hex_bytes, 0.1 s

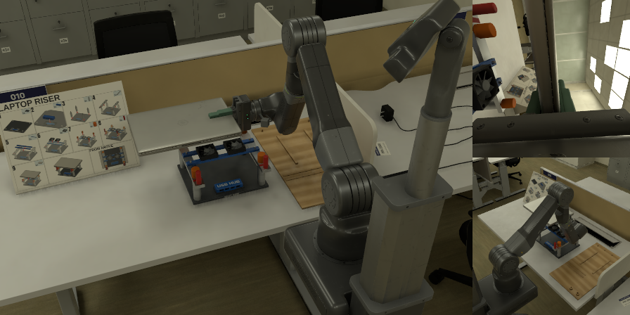R -93 973 1472, -95 0 -32, 0 -100 0, 18. Base. Camera 1213, -1 61 79, 100 2 0

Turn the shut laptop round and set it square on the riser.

7F97FB803800800800FD67F66C1803
